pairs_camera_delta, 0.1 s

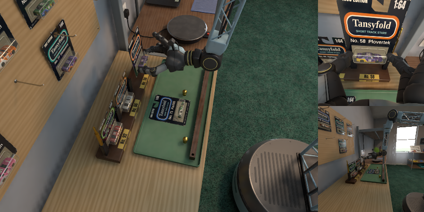R -54 -199 1046, -93 -4 37, 25 -81 53, 86, tips 0 -58 175, 30 126 155, 0 51 179, -30 126 156. Base. Camera 1700, -2 -57 -82

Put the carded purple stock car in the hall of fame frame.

position x=-7 y=+4 z=+8 rotation rx=+0.9 ry=-4.5 rz=+3.1 grip=-15 thumb thumb_x=+0 thumb_y=+8 thumb_z=+0 index index_x=+0 index_y=+0 index_z=+0 middle middle_x=+0 middle_y=-10 middle_z=-1 ring ring_x=+0 ring_y=+0 ring_z=+0
